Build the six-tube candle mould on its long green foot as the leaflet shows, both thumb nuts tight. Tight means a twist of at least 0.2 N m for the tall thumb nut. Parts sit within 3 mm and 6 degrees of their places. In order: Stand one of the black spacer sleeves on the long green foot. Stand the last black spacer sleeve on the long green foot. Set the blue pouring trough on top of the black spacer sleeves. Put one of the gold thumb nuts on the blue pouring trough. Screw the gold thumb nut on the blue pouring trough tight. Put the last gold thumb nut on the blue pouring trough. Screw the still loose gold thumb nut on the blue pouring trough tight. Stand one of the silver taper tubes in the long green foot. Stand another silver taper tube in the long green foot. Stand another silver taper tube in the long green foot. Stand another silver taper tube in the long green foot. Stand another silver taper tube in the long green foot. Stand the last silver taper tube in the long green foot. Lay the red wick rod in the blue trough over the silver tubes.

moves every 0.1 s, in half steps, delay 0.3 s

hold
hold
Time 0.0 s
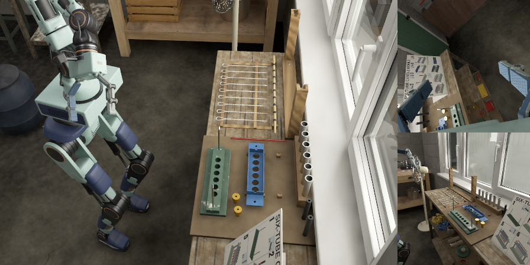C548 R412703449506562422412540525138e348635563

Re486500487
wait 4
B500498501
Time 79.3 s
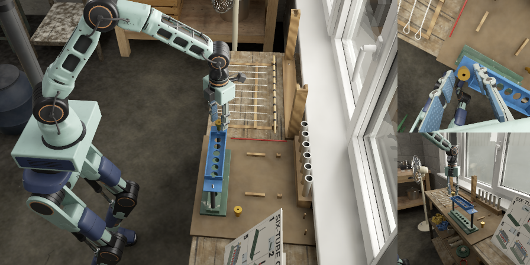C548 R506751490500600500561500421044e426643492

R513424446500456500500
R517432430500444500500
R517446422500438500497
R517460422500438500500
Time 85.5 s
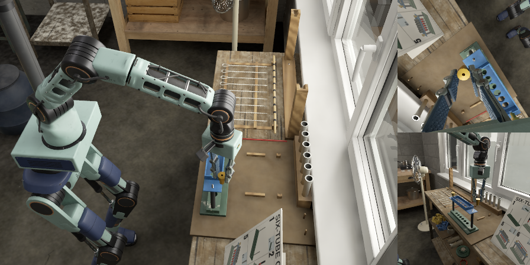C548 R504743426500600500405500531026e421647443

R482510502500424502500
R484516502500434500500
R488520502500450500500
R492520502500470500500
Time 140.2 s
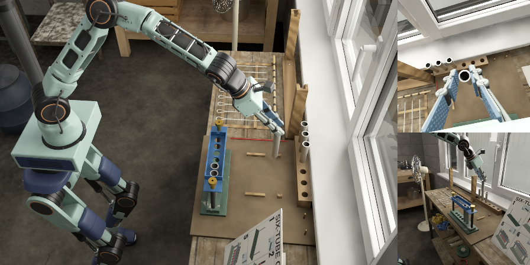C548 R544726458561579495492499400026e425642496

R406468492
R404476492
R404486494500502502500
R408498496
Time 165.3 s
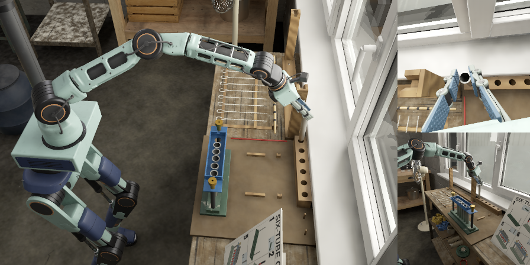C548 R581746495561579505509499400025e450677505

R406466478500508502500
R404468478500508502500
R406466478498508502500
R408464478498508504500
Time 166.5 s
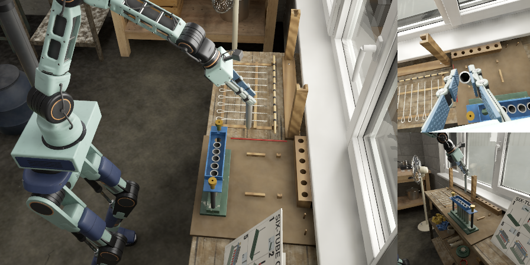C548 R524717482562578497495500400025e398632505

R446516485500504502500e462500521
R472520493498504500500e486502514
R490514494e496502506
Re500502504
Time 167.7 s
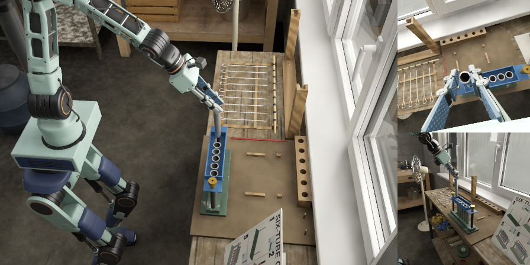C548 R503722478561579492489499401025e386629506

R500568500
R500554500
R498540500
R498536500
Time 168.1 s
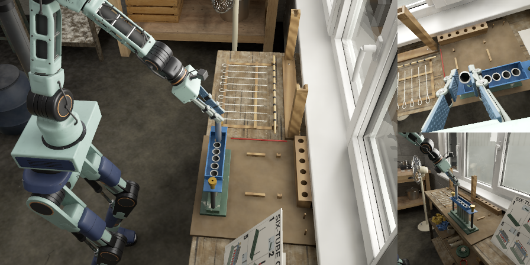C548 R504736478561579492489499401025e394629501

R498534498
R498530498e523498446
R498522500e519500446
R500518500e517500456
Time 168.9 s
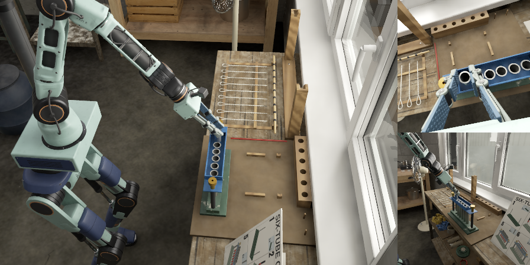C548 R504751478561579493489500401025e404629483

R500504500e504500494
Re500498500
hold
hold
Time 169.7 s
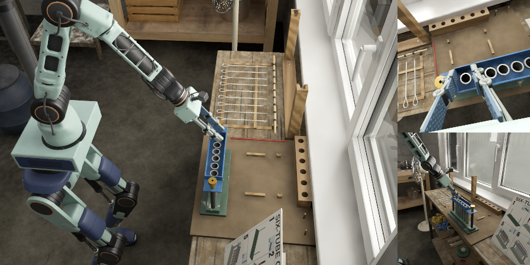C548 R504755478561579492489499401034e406630479

R500478502e481498548
R502484500502500500500e485502554
R502482500e485504556
R502478500
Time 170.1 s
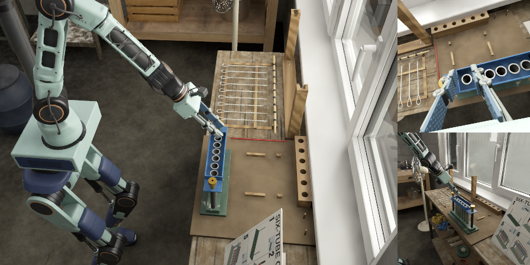C548 R504749478561579492489499401034e401629488

R500478498
R500478498
R500478500
R500484500
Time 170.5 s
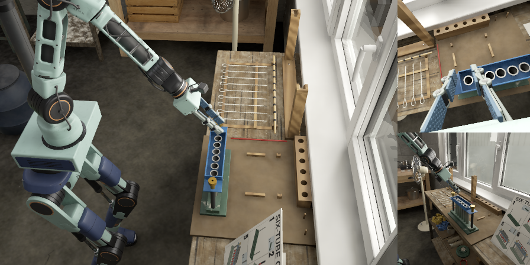C548 R504744478561579493489500401034e397629497

hold
hold
hold
B501500500
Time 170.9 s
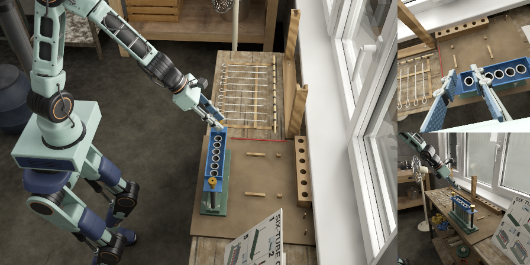C548 R504741478561579493489499401034e395630501

B508500500
B519500500
B525500500
B520500500
hold
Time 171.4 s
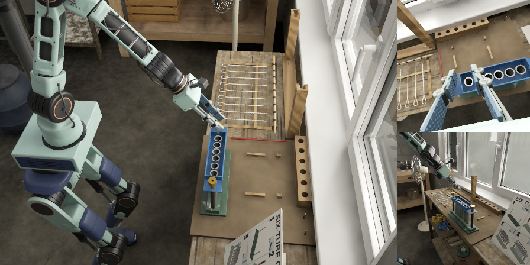C548 R506740478561579493489499401034e399629500

hold
hold
hold
hold
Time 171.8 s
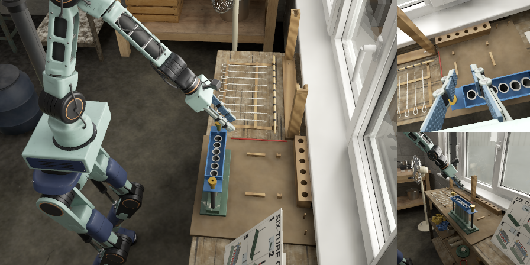C548 R513741477561579493489499401034e404630500

hold
R512516510500500506496
R526534521502500514489
R541552535502500520500
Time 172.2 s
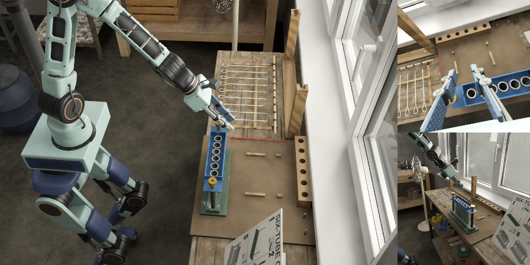C548 R512741477561579493489499401034e404630500

R547564541502500524495
R551572547505500528500
R553574547505500530500
R555574547505500528500
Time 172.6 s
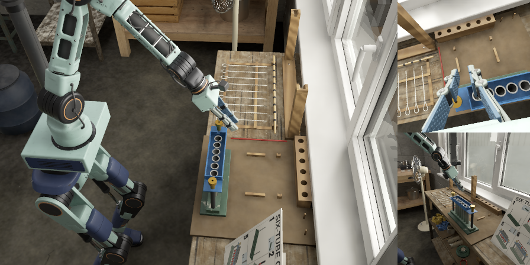C548 R519749483551586494489499401021e418641516

R555576549505500528500
R555576551505498530500
R555576549505498528500
R551568545504500524500
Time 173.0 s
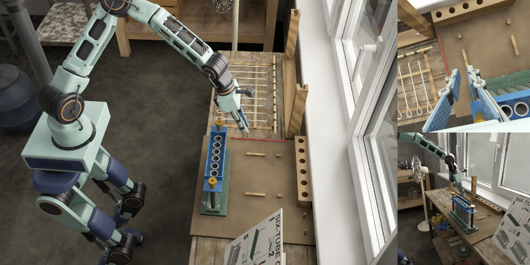C548 R530766493530595496489499401018e438663525

R547560539504500522500e569608467
R539546527504500516500e552616483
R528532519504500510500e530616499
R514514518504498504500e512574504
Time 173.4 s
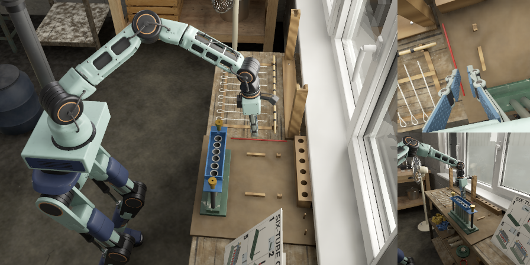C548 R541782503508600498489498401018e455688521

hold
hold
hold
hold
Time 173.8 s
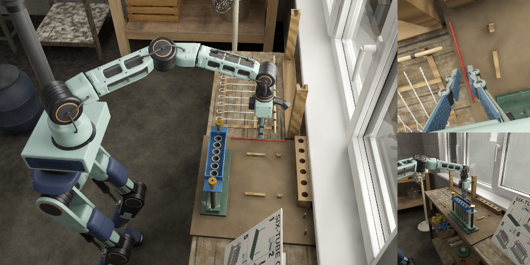C548 R546789507499600499489499401018e460704520

hold
R500500500500484500500
R498500500500464500500
R496500500500448500500
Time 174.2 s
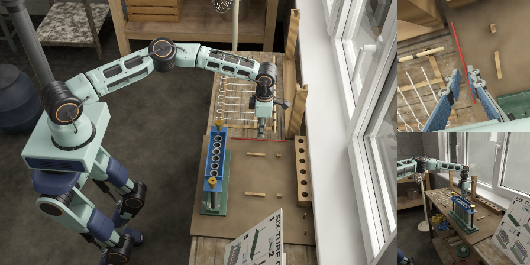C548 R546788507500600500489500401018e459704521

R494500500500436498500
R494500500500428498500e494494510
R494500500500424500500
R494500500498422500500
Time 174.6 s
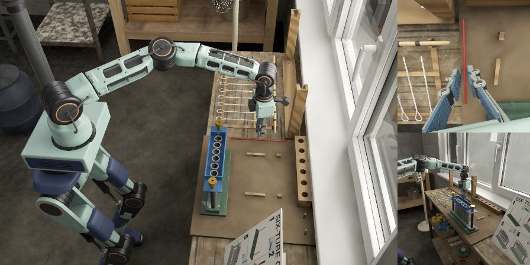C548 R545788507500600500526500403018e459702521

R494500500498422500500
R494500502500422500500
R492500500500422500500e498490502
R492500500500422500500e496492504
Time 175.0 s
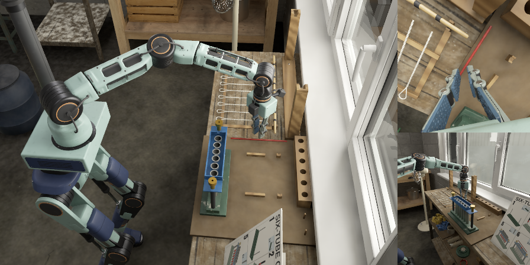C548 R544788508500600500575500434018e458700522

R494500500500422500500e496490500
R494500500500422500500
R494500500500424500500
R494500500500422500500
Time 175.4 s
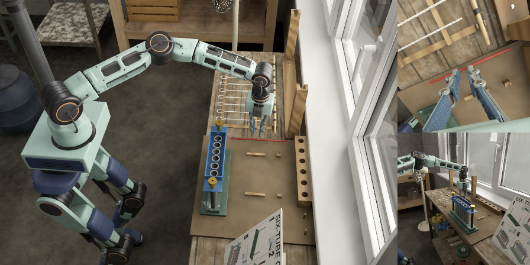C548 R542789508500600500599500488018e458698522

R494500500500422498500e496490504
R492500500500422498500
R492502500498422500500
R494500500498422500500
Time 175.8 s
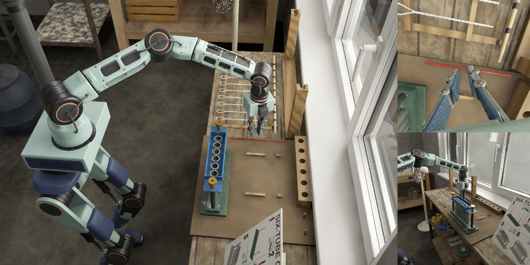C548 R541789507500600500589500545018e457695522

R494500500500422500500
R494500500500428500500e498490498
R496500500498438500500
R496500502498452500500
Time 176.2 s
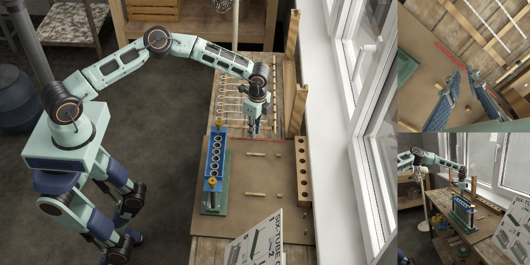C548 R539789508500600500548500588018e456691521

R496500500500466500500
R498500498500482500500
hold
hold
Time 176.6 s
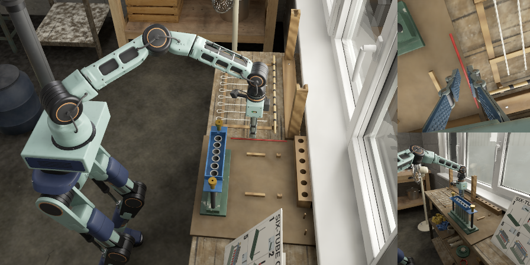C548 R538789508500600500512500599018e456689521

R500520500
R502536498500502500500
R502540498
R500532500
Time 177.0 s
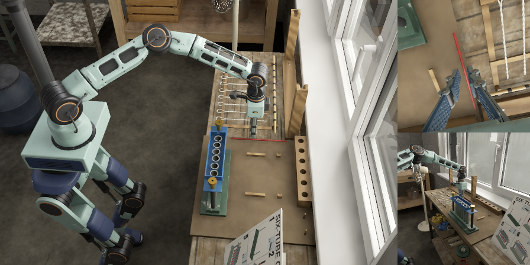C548 R538790507500600499510501600018e456690521

R500518500
R500506500
R500506500500500500482
hold
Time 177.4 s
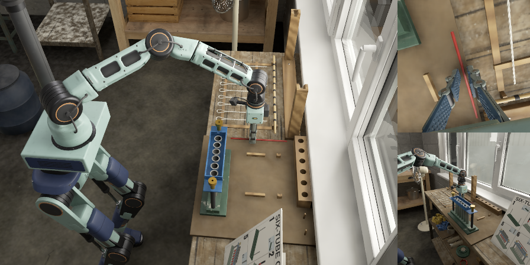C548 R538796507500600499510501599018e458694520

hold
hold
hold
hold
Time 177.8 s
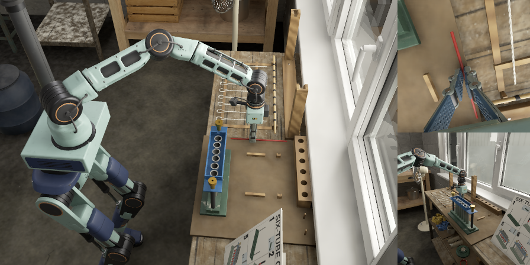C548 R538797507500600499510501599005e458694521

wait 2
R500482500
R500458500e492480504
R498428496500496500500e490466502
R494412490500492500500e484452500
R490404478500484502500
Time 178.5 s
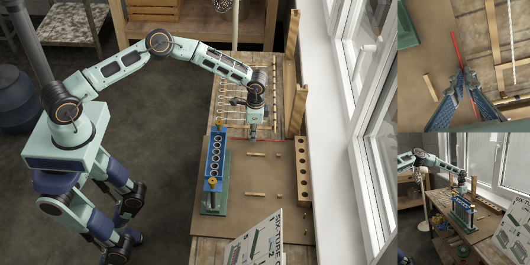C548 R539794507500600499510501599005e457691521

R485402470500478502500
R483404466500474502500
R483404466498474500500
R483404464498472500500
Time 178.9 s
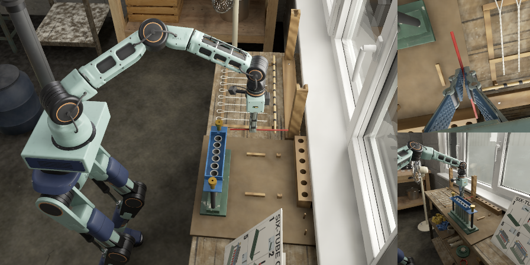C548 R537775504500600500501500600005e453679519

R481408464500470502500e480454480
R479416458500468502500
R479430458500464502500
R479448456498464500500
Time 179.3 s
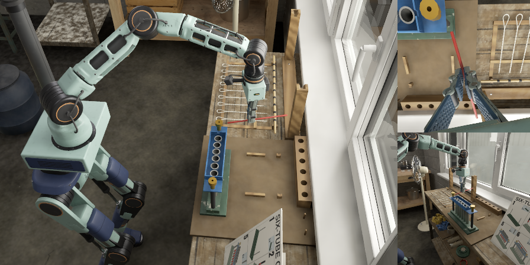C548 R533754497500600499481501598005e448666515

R479466456498466500500
R479480456500466500500
R479492456500464500500
R479504456500464502500
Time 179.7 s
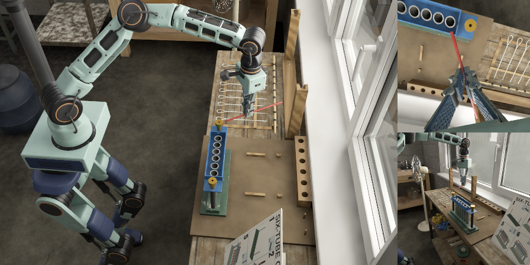C548 R529740487500600499455501589005e444657509

R479512456500466502500
R479516456500466500500e494488486
R477516454498464500500
R479516456498464500500
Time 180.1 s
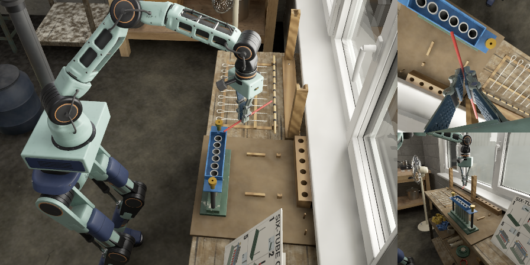C548 R524739477499600500433500574005e442653504

R479518456500466500500
R479522456500466500500
R479522456500464500500
R479524456500464500500
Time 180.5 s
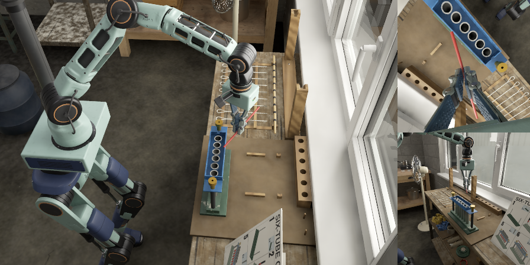C548 R519743468499600499415500553005e441650500

R477526456498466500500
R469526461498470500500e494490486
R463526469500472498500e490488488
R462522481500482498500
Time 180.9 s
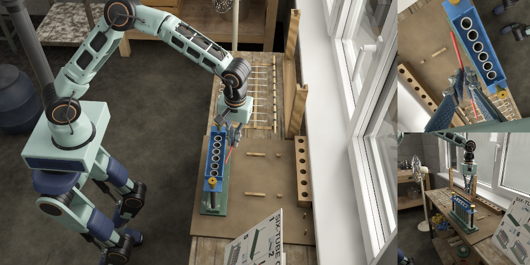C548 R515748458499600500404499529005e440648494

R466516493500492500500
R480508500
hold
hold
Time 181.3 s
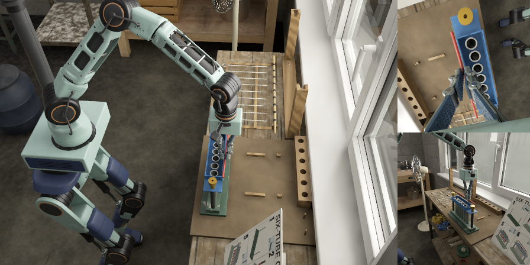C548 R507753452500600499401500512005e437645492

hold
hold
R496500502
R490500502
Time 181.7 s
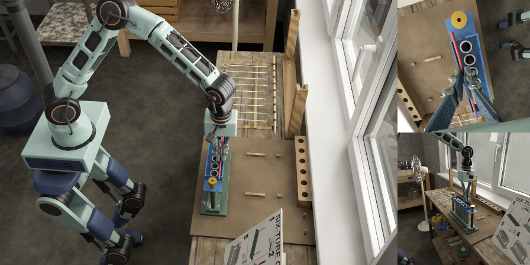C548 R505754452500600499401500511005e437645492

R488500502
R490502502
R490504502
R488504502
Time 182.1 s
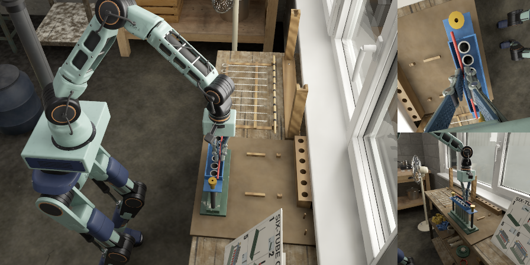C548 R504754452500600499401500511005e436644492

R490504502
R492506502
R496508502
R498510500
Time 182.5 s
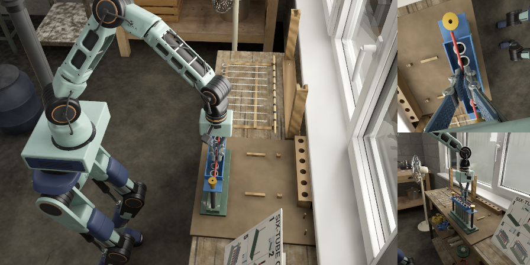C548 R502755453500600499401500511005e435643493

R500508498
R500506500
hold
hold
